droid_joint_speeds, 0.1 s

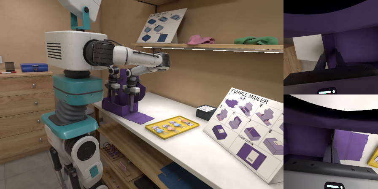R joints 85 17 -108 99 81 -71 83, 401 -35 38, 0 0 -100, 1 -100 0, 2. L joints 89 36 -115 110 78 -75 79, 390 186 36, -1 15 -99, 2 -99 -15, 32. Torso joints 406. Base. Camera -373 -859 459, 71 66 -26, 69 -72 5

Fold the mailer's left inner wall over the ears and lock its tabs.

[0.00, 0.00, 0.00, 0.00, 0.00, 0.00, 0.00, 1.00, 0.01, 0.00, -0.02, 0.02, -0.03, -0.05, 0.04, 0.81, 0.000, 0.000, 0.000, 0.00]
